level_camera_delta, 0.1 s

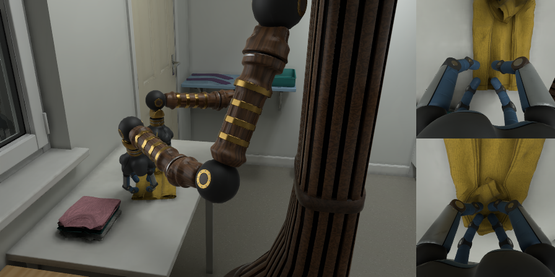R -214 697 1416, 0 100 0, -78 0 62, 22, tips 0 -21 179, 21 0 179, 0 21 179, -21 0 179. L -252 678 1206, -1 93 38, 64 -29 72, 45, tips 0 32 179, 32 0 179, 0 -32 179, -33 0 179. Base. Camera 1521, 0 38 92, 100 1 0

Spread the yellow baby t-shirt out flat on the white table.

R500502500500500500502t500500499i501501500m499501500r500500500 L500507500500500500501t500500500m500500500r500500499 B500500500
